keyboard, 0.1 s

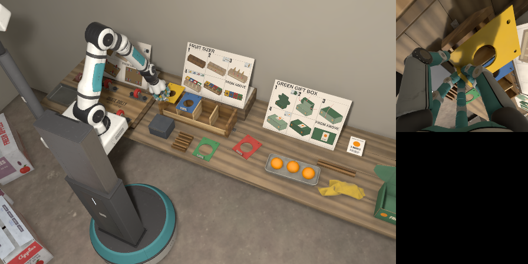R -300 1473 1441, 21 97 11, 88 -14 -46, 36, tips 0 -49 147, 10 -4 147, 10 11 148, -10 10 148, -9 -4 146. Base. Camera 1653, -5 78 62, 100 7 0

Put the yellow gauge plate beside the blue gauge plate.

> f4 w2 x15
